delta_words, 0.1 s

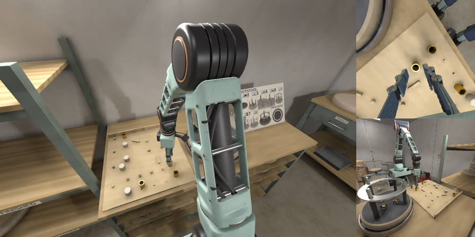R -44 597 446, 0 100 0, -7 0 -100, 42. Base. Camera 680, 0 61 79, 100 0 0

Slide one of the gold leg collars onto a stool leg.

R down 1 tipaway 0 B500500500
